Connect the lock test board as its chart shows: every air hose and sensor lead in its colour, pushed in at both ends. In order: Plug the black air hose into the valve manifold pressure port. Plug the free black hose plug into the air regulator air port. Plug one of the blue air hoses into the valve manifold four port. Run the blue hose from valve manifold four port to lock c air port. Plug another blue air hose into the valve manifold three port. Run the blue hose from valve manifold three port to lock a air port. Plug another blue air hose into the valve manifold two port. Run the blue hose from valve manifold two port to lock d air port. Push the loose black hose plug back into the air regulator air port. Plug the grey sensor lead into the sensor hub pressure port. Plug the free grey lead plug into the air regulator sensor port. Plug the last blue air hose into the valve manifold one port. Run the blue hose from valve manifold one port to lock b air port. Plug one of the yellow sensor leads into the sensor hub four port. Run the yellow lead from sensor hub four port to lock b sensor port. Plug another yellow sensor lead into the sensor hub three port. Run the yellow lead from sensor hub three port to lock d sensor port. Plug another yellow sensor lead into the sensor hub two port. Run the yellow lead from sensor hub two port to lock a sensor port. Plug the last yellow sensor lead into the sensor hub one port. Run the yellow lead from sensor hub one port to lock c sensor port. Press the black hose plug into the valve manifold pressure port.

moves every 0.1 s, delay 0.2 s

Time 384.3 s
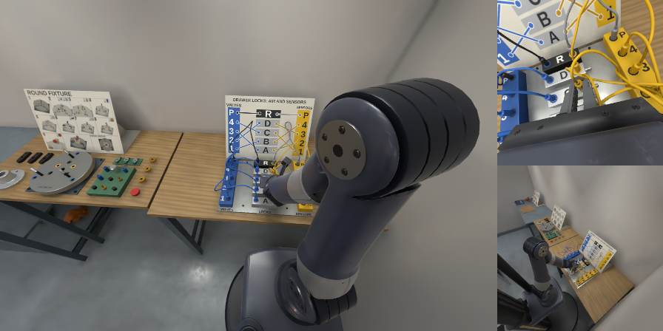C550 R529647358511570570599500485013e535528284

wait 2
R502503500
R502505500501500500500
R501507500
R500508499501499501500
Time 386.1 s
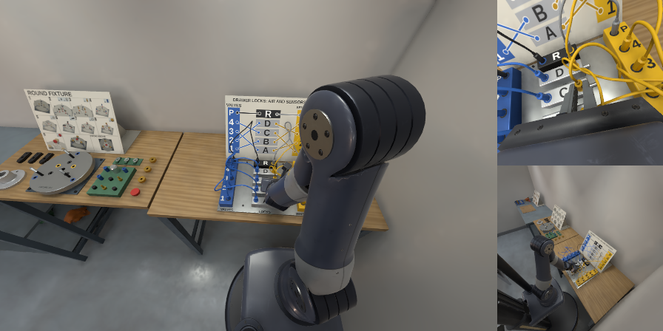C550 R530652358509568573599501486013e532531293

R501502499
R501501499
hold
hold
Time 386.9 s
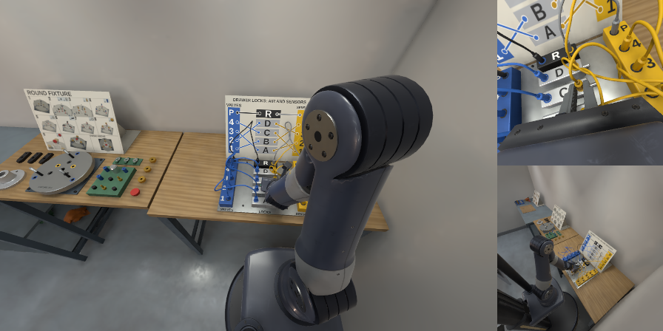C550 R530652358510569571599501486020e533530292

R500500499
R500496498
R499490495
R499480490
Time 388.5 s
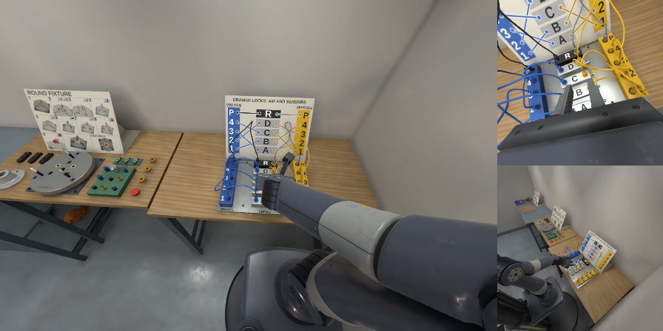C550 R524626341511574567599500484030e551526248

hold
hold
hold
hold
R500493501500501500500
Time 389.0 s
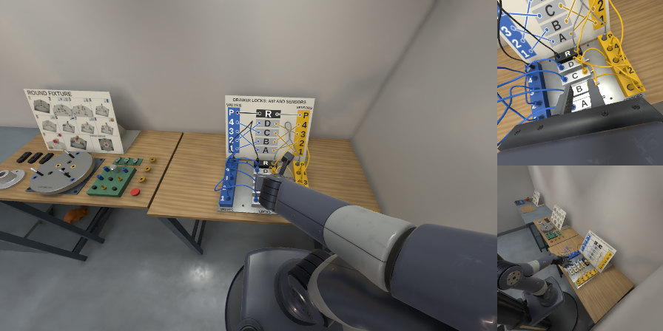C550 R524625339511574566599500484030e553526247

R498482502500502500500
R495467504500504500500
R492456505500507500500
R489453506500508500500
R486456508500508500500
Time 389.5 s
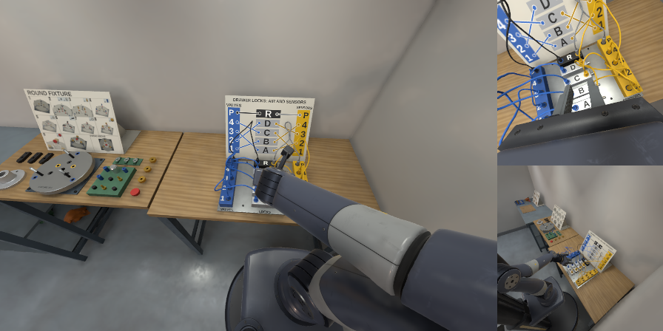C550 R522615341514574565598500479030e557528243

R482467511500508500500
R479479512500508500500
R477486513501508500500
R475489513501508500500
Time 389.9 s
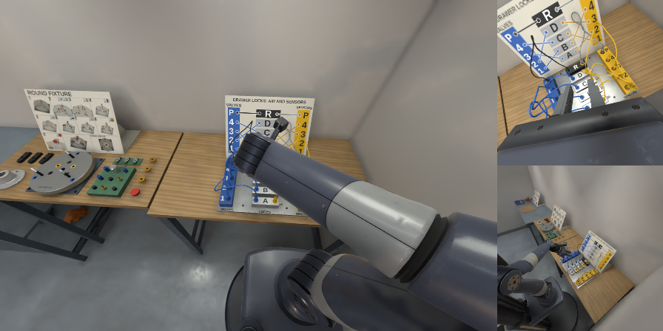C550 R515598344521575563595500468030e555526249

R474491513500508500500
R474492513500509500500
R476494513500509500500
R476497513500508500500
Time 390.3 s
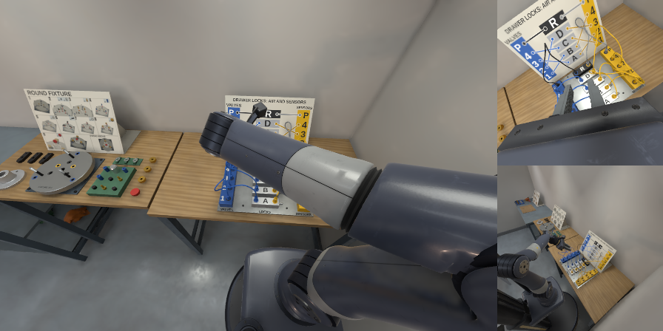C550 R503593349529575560590500456030e544525261

R477500513501507500500
R478503513501507500500
R479505514500507501500
R479506514500508501500
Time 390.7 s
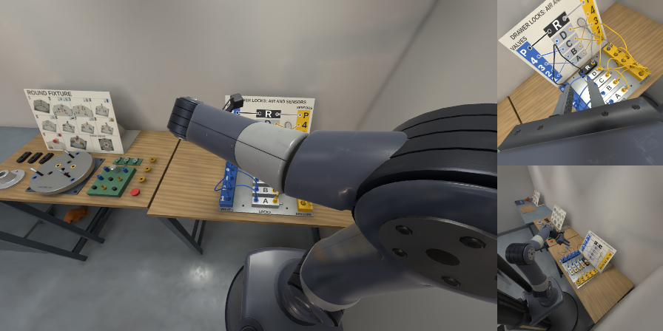C550 R493593354537574556584500445030e532526271

R479506513500508500500
R479506513500507500500
R480506513501507500500
R480506513501507500500
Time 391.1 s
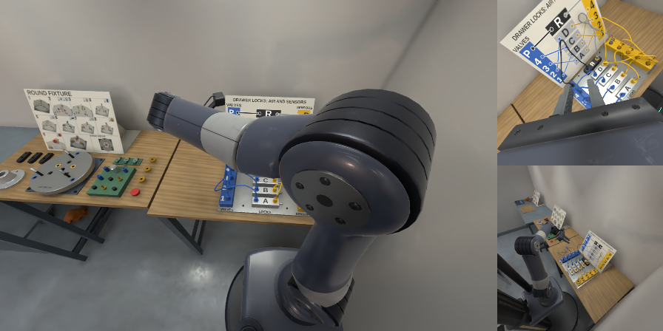C550 R482596361544575550576500435030e520530281

R481508513500507500500
R483510513500507501500
R487516514500508501500
R490521515500509500500
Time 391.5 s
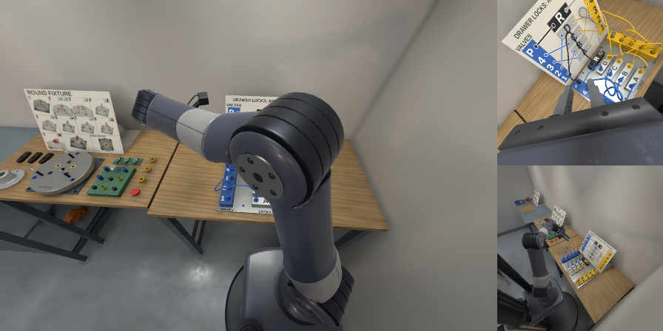C550 R474599366549574546569500427030e509536289

R493526516500509500500
R495528515501509500500
R496528515501509500500
R497529515500509500500
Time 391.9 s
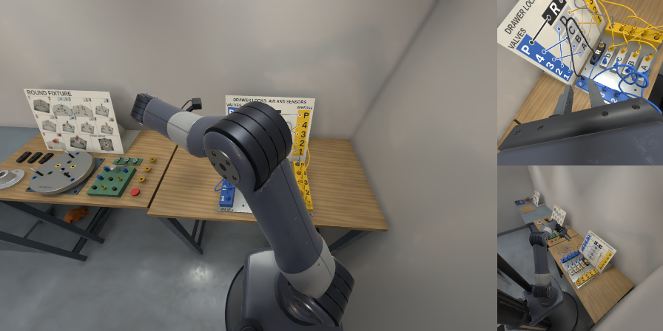C550 R469609373554574539558500419030e500545299

R500531514500510500500
R504533513500511501500
R510536512500513501500
R514538510500515500500
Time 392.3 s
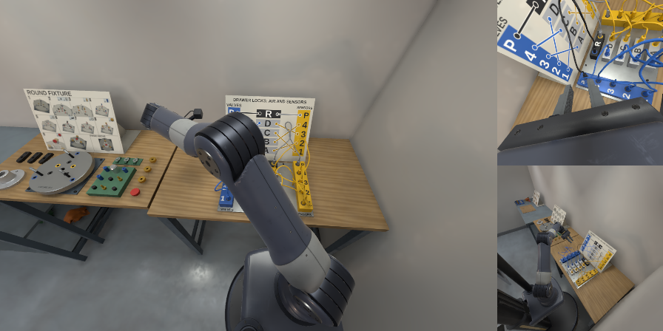C550 R468623379560574530545500411030e493556309

R518538508501514500500
R520535507501512500500
R518526504500509500500
R513517502500505501500
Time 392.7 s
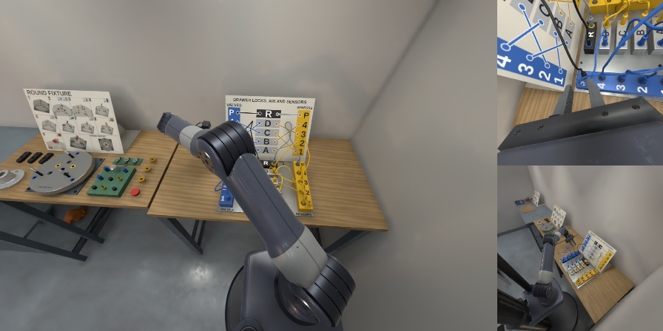C550 R474639384565574517525500403030e492566318

R507508500500502501500
hold
hold
hold
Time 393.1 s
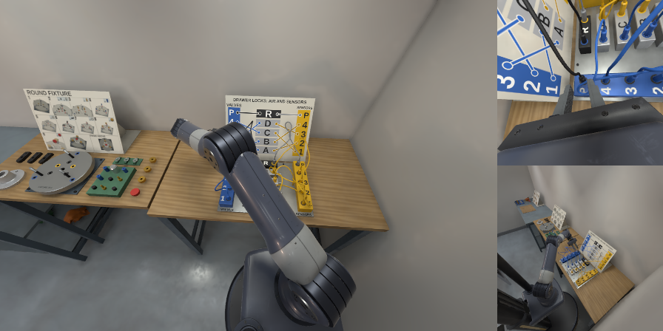C550 R479646385566574512519500402030e492568320

R501499499
hold
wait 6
R504494498500500500492
R507490498
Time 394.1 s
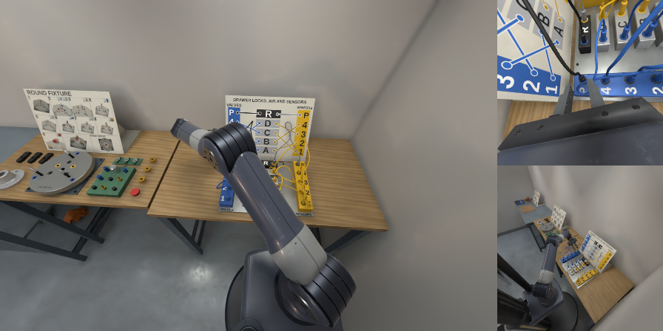C550 R479646385566574512519500402030e492568320

R512493498
R514502498
R509509498
R503513498
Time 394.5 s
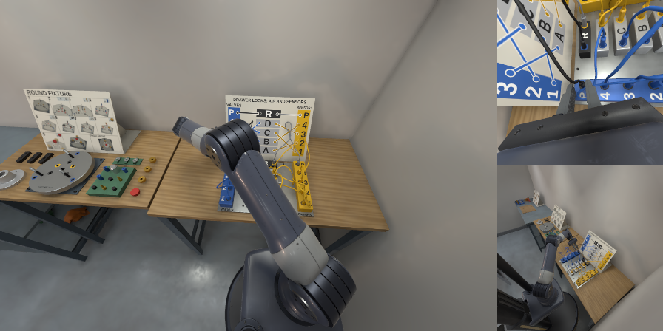C550 R483644384566575512519500402022e495564319

R501513499
R501510499
R501505499
hold
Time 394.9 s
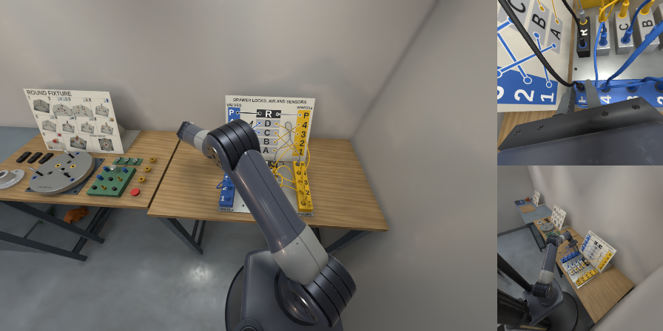C550 R483650384566574512519500402022e494566320

R501500499
hold
R501499499500500500478
hold
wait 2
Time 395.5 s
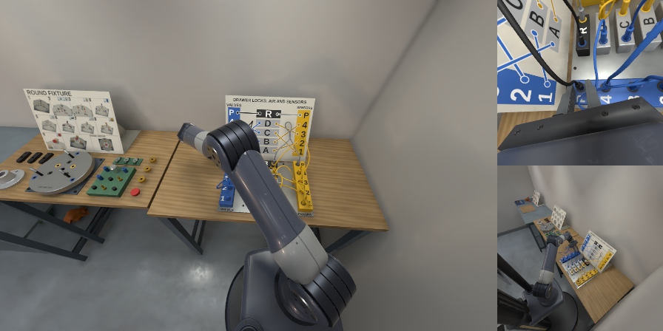C550 R483650384566574512519500402016e494566320

hold
hold
hold
hold
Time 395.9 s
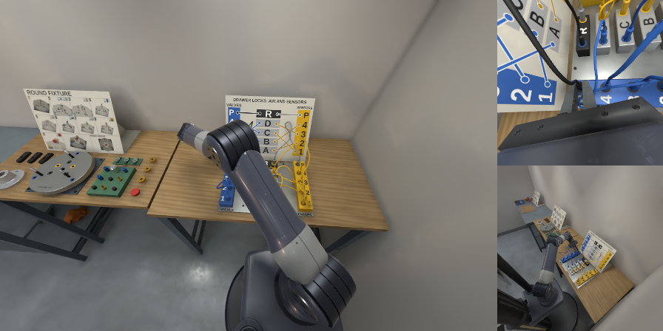C550 R483650384566574512519500402012e494566320

R501503499
R501505499
R501508499500500500500
R501510499
R501510499
hold
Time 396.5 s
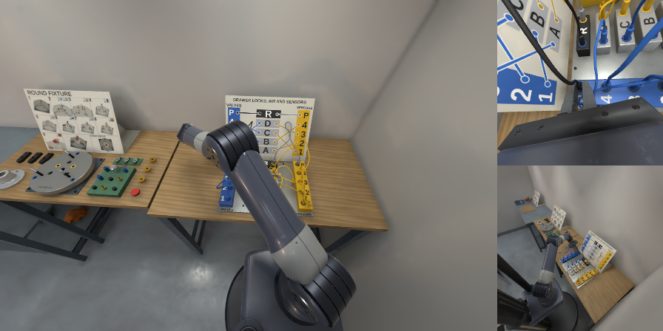C550 R483651385567573513519501402012e493567321

R501506499
R501502498
R501501498
hold
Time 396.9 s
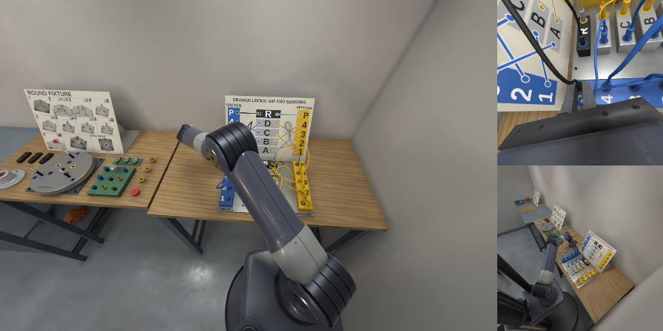C550 R483650384567573513519500402012e493567321

hold
R501501498500500501510
R501501498500500501508
hold
